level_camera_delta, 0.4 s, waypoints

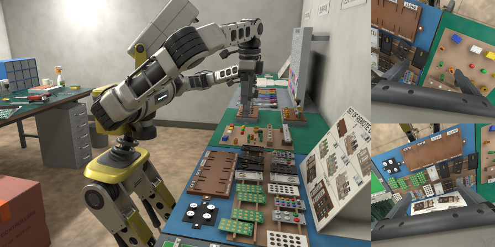R 197 202 916, 0 100 0, 33 0 94, 110. L 263 356 1237, -10 97 -23, 13 24 96, 110. Base. Camera 1300, 0 30 95, 100 1 0

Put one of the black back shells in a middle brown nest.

R500500500 L519485414522520487500 B500500500
